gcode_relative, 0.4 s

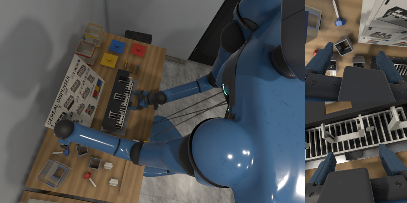R 358 -78 79, 66 13 -74, 20 -98 0, 94. L 535 286 206, 13 2 -99, 16 -99 0, 94. Base. Camera 249 336 1179, -1 -39 -92, -90 -40 18

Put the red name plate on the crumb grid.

T1 G91 G1 X0.1 Y-1.7 Z1.2 A0.0 B0.3 C-0.2 S94.0
T2 G91 G1 X0.4 Y1.3 Z-1.3 A0.0 B-0.2 C0.3 S94.0
